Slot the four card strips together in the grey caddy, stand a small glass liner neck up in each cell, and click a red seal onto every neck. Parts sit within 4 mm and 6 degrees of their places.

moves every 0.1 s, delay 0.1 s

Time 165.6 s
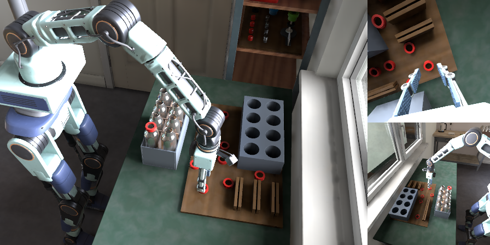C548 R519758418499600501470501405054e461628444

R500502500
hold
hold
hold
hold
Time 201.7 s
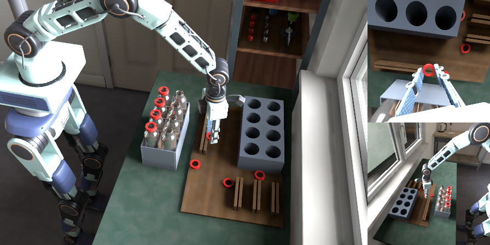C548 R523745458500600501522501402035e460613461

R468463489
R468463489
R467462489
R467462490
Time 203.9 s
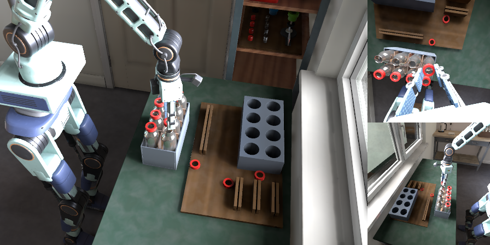C548 R490719448499600501522501402035e431587460

R500514500
R500511500
R500509500
R500508500
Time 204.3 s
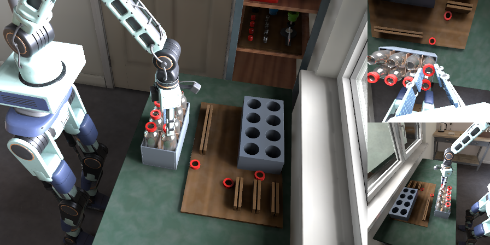C548 R490725448499600501522501402035e433589459

R500508500
R500507500
R499509500
R499512500
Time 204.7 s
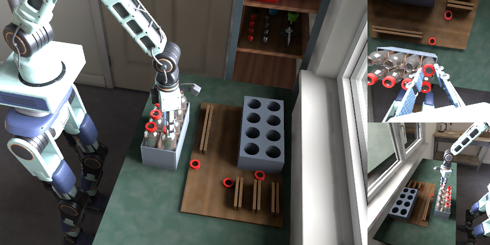C548 R490727448500600501522501402035e435590459

R499513500
R499513500
hold
hold
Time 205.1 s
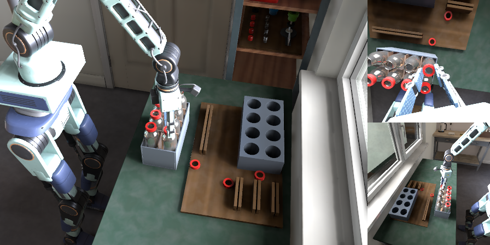C548 R490727448500600501522500402035e435590458

hold
R499505500
R500501500500500501510
R500500500
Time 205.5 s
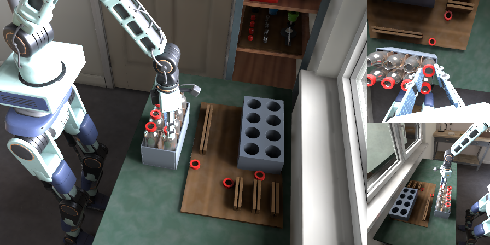C548 R490727448500600501522501402035e435590458

hold
hold
R501498500500500500509
R501492500
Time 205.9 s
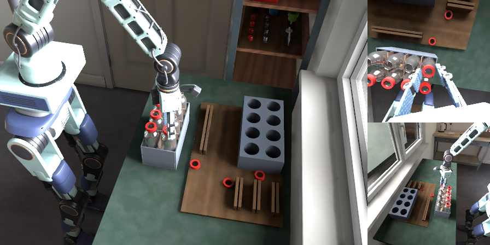C548 R490727448499600501522501402047e435590459

R501483500
R502473499500499500500
R505469499500497500500
R511476498500494500500
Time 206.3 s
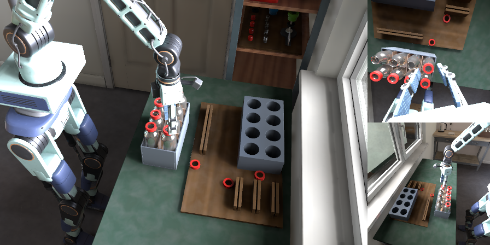C548 R491718447500600500523500403054e431587460

R517489496500492500500
R522508494501489501500
R526524493500487501500
R527536493500487500500
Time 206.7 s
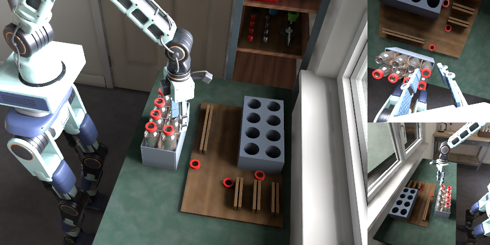C548 R501718445499600501539501408054e436591457

R526542495500487499500
R521546495500489499500
R517548496500492499500
R512548497499494499500
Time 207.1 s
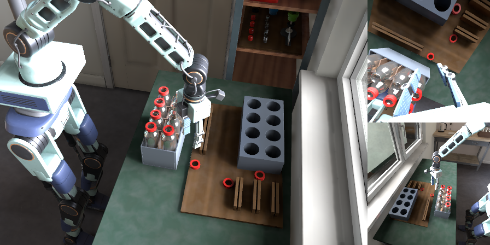C548 R511738443499600502554502416054e450606451

R508545498499496499500
R504537499500498499500
R502529500500499499500
R501518500
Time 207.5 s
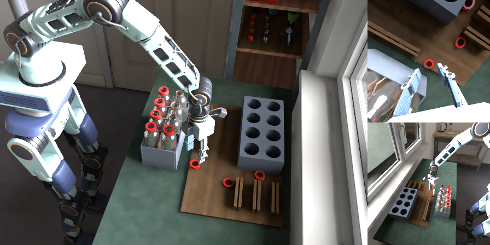C548 R513755442499600501557502418054e457617448

R500512500
R500507499
R500504500
hold
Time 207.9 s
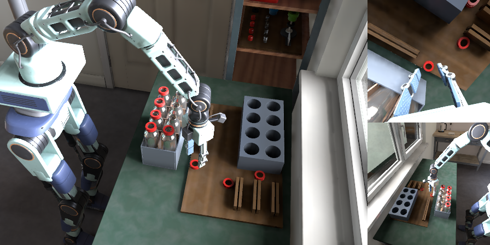C548 R513758442499600501557501418054e459619448

hold
hold
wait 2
R500506500
R500512500
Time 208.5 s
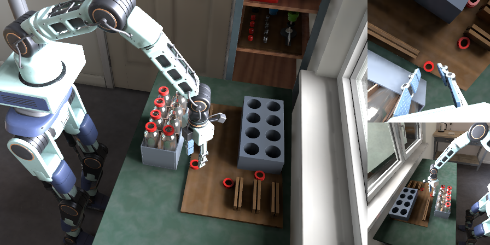C548 R513759442500600501557501418054e459620448

R500516500
R500517500
R500513500
R500508500
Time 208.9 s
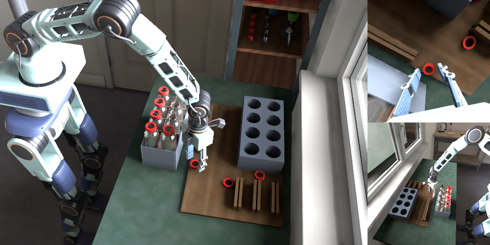C548 R513766442499600501557501418054e462625448

R501503500
hold
hold
R499500501500500500460
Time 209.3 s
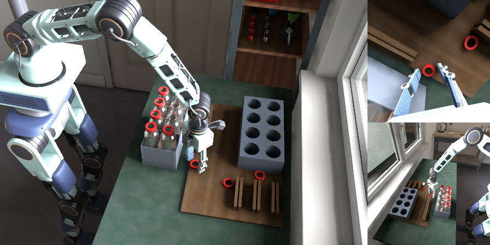C548 R513767442499600501557501418054e462626448

R499500500500500500460
R500500500500500500460
R500500500500500500460
R500501500500500500490
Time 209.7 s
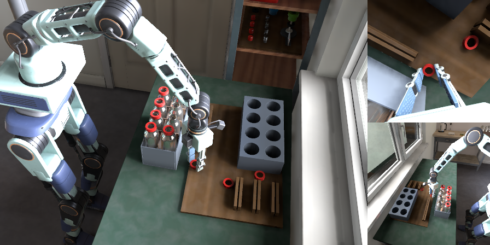C548 R513767442499600501557501418036e462626448

R500500500500500500490
R500500500500500500490
hold
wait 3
R500492500
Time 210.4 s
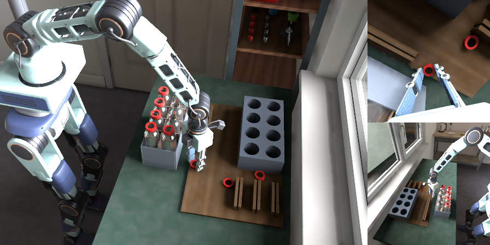C548 R513767442499600501557501418036e462626448

R500482500
R500469500
R500460501
R498454503
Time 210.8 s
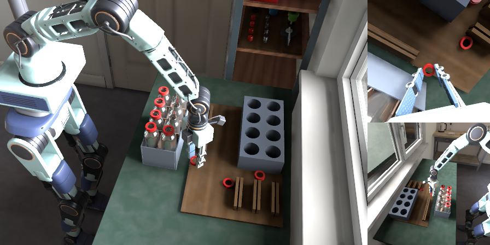C548 R513759442500600501557501418036e459620448

R495451505
R491449509
R488451514
R484455518
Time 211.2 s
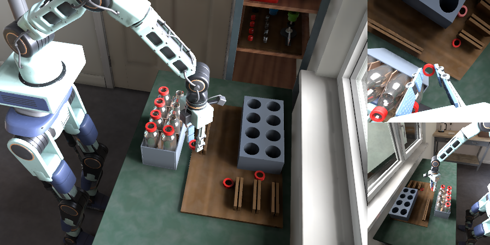C548 R511738445500600501557501418036e450605452

R481458522
R478462525
R477467525
R479476523
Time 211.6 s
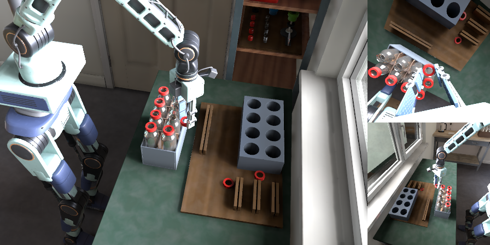C548 R501717455500600500557500418036e433588461

R483485520
R489496513
R494504507
R498506502
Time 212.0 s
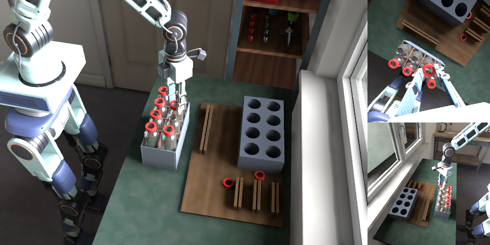C548 R495712462499600500558501418036e429585465

R500504500
R500502500
hold
hold
